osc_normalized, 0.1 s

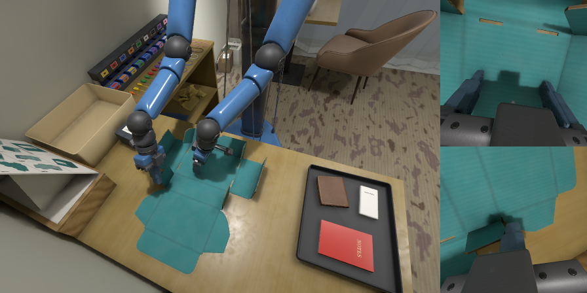R 712 -162 892, 39 17 -91, 92 -13 37, 0. L 560 -56 838, -1 -26 -97, -100 6 0, 93. Base. Camera 927 215 1543, -53 -26 -81, -34 94 -8

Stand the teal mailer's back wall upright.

[-0.008, 0.004, -0.006, -0.001, -0.004, 0.014, 1.00, 0.000, 0.000, 0.000, 0.000, 0.000, 0.000, -0.99, 0.000, 0.000, 0.000]
